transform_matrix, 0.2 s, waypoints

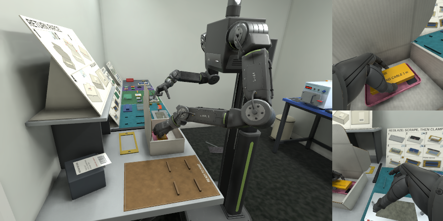R 369 -190 1009, 6 67 -74, 100 -9 0, 61, tips 13 -11 103, 13 89 104, 5 37 63, -8 34 56, -18 33 50. L 401 85 895, 6 -51 -86, -100 -9 -1, 27, tips 13 -11 104, 13 -64 105, 5 -37 53, -9 -36 47, -18 -35 42. Base. Camera 484 883 1326, -13 -93 -35, -99 13 2
right matrix: 0.064 0.996 0.057 0.369 0.742 -0.086 0.665 -0.190 0.668 -0.001 -0.744 1.009; gripper: 0.061; thumb: 0.013 -0.011 0.103; index: 0.013 0.089 0.104; middle: 0.005 0.037 0.063; ring: -0.008 0.034 0.056; little: -0.018 0.033 0.050
left matrix: 0.068 -0.996 0.058 0.401 -0.854 -0.088 -0.513 0.085 0.516 -0.015 -0.856 0.895; gripper: 0.027; thumb: 0.013 -0.011 0.104; index: 0.013 -0.064 0.105; middle: 0.005 -0.037 0.053; ring: -0.009 -0.036 0.047; little: -0.018 -0.035 0.042
base: 0.000 0.000 0.000

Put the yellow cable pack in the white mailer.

right matrix: 0.064 0.996 0.057 0.369 0.742 -0.085 0.665 -0.190 0.668 -0.001 -0.744 1.009; thumb: 0.013 -0.010 0.103; index: 0.014 0.089 0.104
left matrix: 0.069 -0.996 0.059 0.401 -0.854 -0.090 -0.512 0.085 0.515 -0.015 -0.857 0.883; gripper: 0.013; index: 0.013 -0.063 0.105; middle: 0.005 -0.037 0.054; little: -0.018 -0.034 0.043
